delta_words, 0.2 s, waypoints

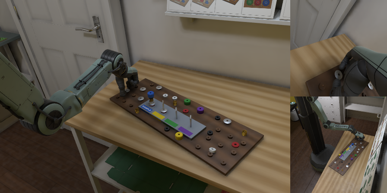R -161 656 1005, 0 100 0, 28 0 96, 20, tips 22 28 129, 23 84 131, 8 52 89, -13 48 80. Base. Camera 1473, -7 57 82, 99 12 0

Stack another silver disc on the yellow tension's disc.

R right 0 close 4t500504500i501497500m500500500r500500500 B500500500
